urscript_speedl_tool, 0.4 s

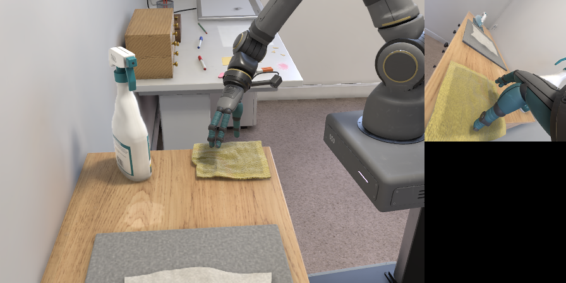R 24 504 883, -9 97 -22, -48 -24 -84, 81, tips 13 -10 103, 18 89 104, 4 90 105. Camera 549, -1 50 86, 100 2 0

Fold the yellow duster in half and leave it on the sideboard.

speedl(in_tool([-0.018, -0.034, -0.028, -0.47, 0.14, -0.50]), a=5)
rq_move(1)
set_thumb([0.000, 0.000, 0.000])
set_index([0.000, 0.000, 0.000])
set_middle([0.000, 0.000, 0.000])
